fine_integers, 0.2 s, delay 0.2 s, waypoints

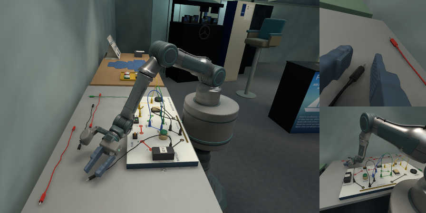R 469 675 40, 22 90 -37, 98 -19 12, 34. Base. Camera 105 1207 629, 17 -88 -44, -97 -22 7
46910,67518,4039,-16244,-14540,-12117,3409,0,0,0

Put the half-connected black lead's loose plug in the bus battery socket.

46916,67525,4043,-16231,-14570,-12104,3408,-58,16,-5
